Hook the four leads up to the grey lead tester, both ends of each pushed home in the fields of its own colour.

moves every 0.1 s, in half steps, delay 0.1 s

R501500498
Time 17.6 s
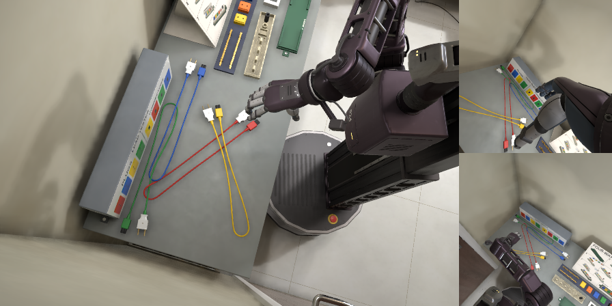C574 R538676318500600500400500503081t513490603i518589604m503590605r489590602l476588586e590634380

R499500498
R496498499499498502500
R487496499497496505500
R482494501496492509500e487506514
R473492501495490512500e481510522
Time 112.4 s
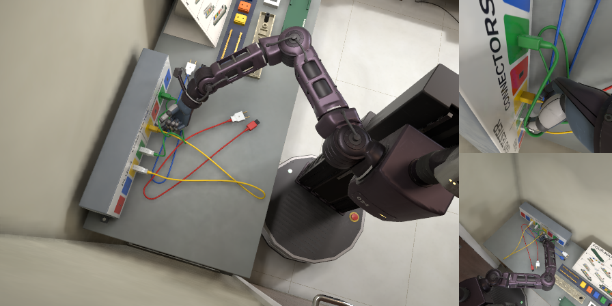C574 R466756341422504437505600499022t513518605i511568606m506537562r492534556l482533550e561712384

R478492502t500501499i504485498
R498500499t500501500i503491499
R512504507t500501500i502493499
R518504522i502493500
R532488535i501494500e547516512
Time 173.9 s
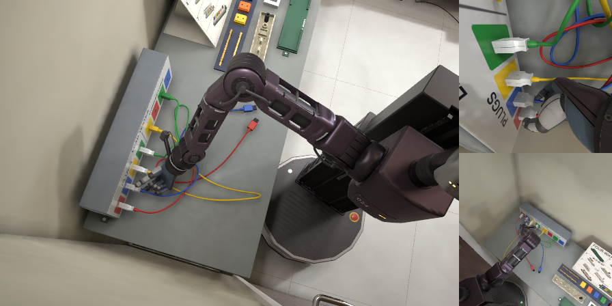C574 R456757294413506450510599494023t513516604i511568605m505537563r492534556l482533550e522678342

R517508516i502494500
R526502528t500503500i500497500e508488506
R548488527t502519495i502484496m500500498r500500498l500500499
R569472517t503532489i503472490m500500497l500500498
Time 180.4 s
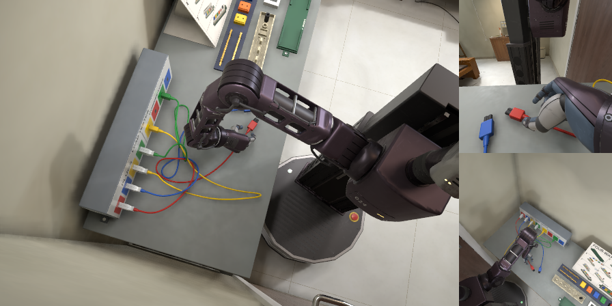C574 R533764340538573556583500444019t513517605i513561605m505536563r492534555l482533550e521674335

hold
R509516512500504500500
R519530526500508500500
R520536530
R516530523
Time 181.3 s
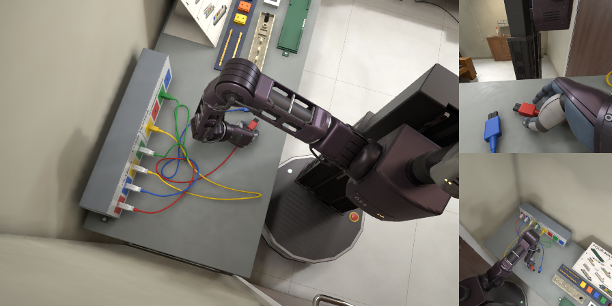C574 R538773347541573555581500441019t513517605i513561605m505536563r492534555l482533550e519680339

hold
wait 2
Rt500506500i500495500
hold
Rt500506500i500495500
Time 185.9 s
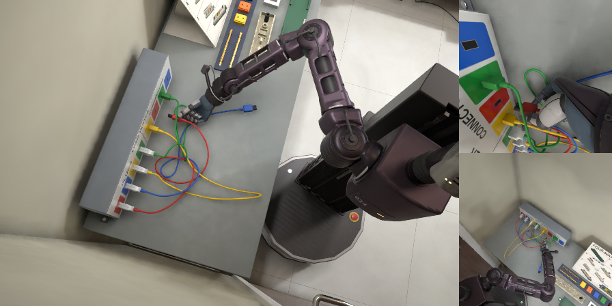C574 R478764352414500448500600500007t512526604i513554605m506538553r491536547l482535543e575710387

R482496503t504532485i506469484r500501500
R494498500
hold
hold
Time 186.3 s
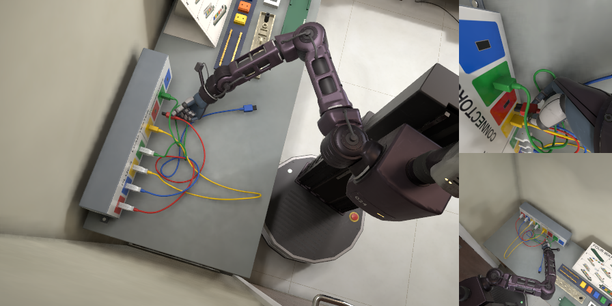C574 R476763353414500449500600500007t511526604i513554605m506538553r491536547l482535543e573712387

hold
hold
hold
hold
R490498501492506494500
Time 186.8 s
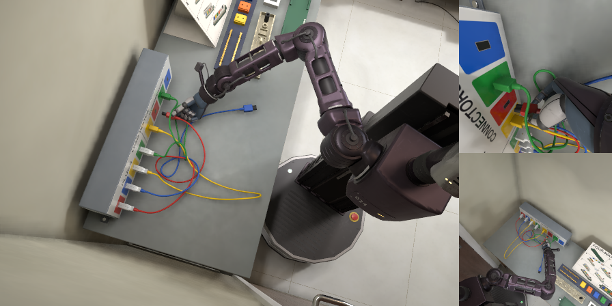C574 R476763353414500449500600500007t510526604i513554605m506538553r491536547l482535543e573711387

R480496503487512489500
R482496501488510493500
R489496499495504497500
hold
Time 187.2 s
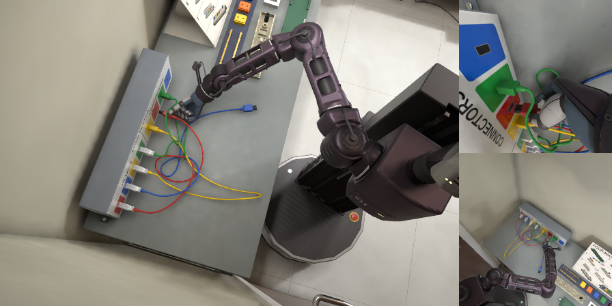C574 R473763354411501454505600493007t509526604i513554605m506538553r491536547l482535543e571712387

hold
hold
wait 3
R496502499
R490504501
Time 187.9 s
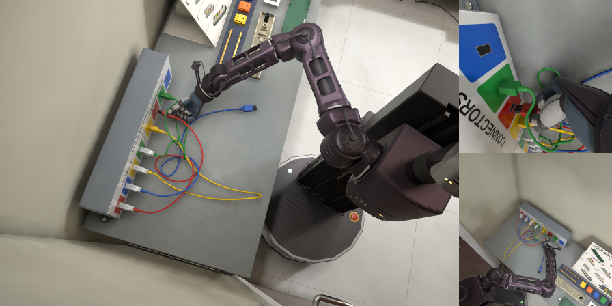C574 R472763354411501454505600493007t509526604i513554605m506538553r491536547l482535543e570712386

R488502501
R488500501
R487498499
R487496499
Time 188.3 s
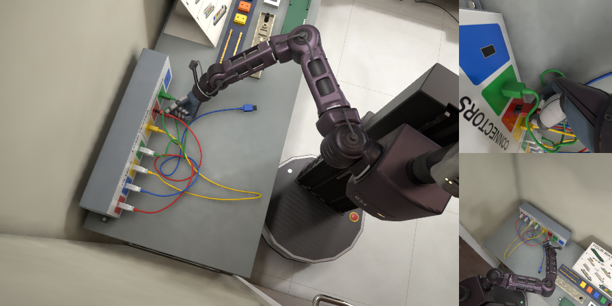C574 R470763355411501454505600493007t509526604i513554605m506538553r491536547l482535543e569714386

hold
hold
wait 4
R491496498t507529487i505470485
R485494500t507528489i505471487
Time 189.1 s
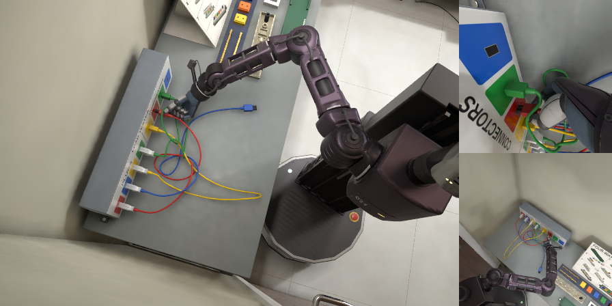C574 R469763355412501453505600493007t509526604i513554605m506538553r491536547l482535543e568714386

R484492502t507526489i505472487
R484494502t507525490i505472488
R491496498i505472488
R498498494501500502500
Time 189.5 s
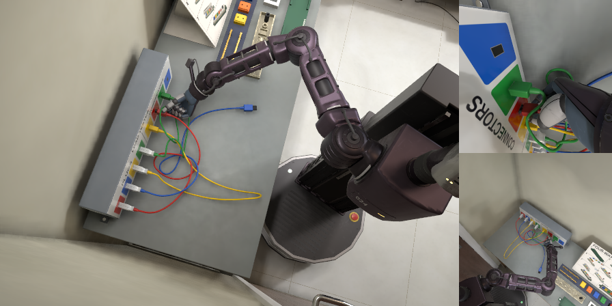C574 R468763355412501453506600493007t508527604i512555606m506538553r491536547l482535543e568714386

Ri505472488
hold
R497498497t506524491i505473489
hold
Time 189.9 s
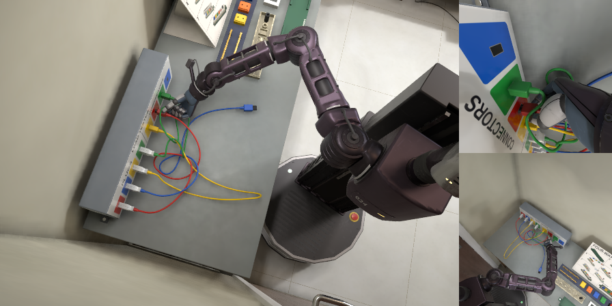C574 R468763355412501453505600493007t510527604i513555606m506538553r491536547l482535543e568714386

hold
R501500496
hold
hold
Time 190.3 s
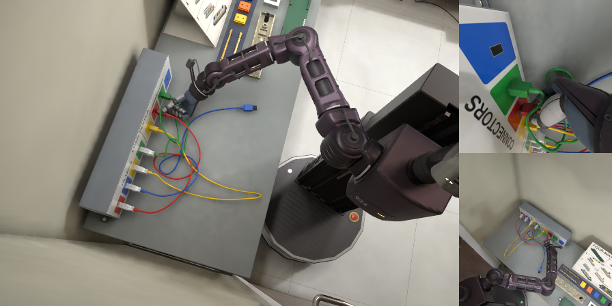C574 R468763355412501453505600493007t510526604i512555606m506538553r491536547l482535543e568714386

R499498498
R501498498
hold
hold
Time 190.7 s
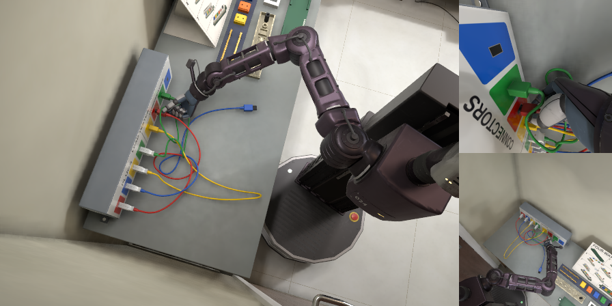C574 R469763355412501453505600493007t510526604i512554606m506538553r491536547l482535543e568714386

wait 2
R499500496t505522491i505476490m500500501l500500501
Rt503511496i502487495m500500503r500500502l500500502
Rt503498500i501500499m500499507r501497505l501498506
Rt502494500i500505500m500499506r500498507l500498504
Rt503493500i500506500
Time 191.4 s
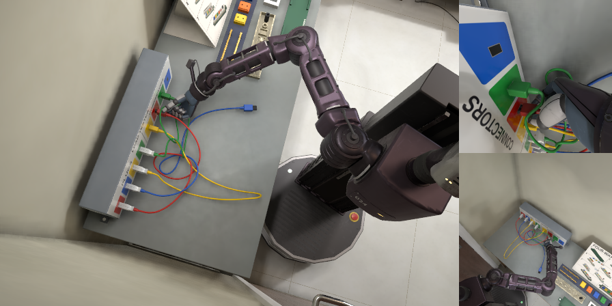C574 R469763355412501453505600493009t511524604i513555605m506537557r492535550l482534546e568714386

Rt503493500i500505500r500500504l500500501
Ri500502500m500500502l501500501
Rt502495501m499500503
R505498495502498501500i500499500l500500501
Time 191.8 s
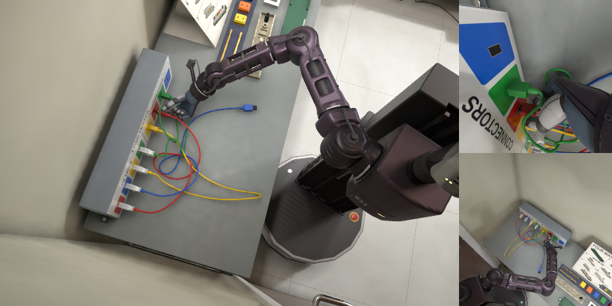C574 R469763355412501453505600493017t513519604i513561605m506536560r492534555l482533548e568714386

R516496490505496503500l500500501
R524496488507496504500m500500501l500500502
R526494487510496506500t500499500
R518488491508496506500
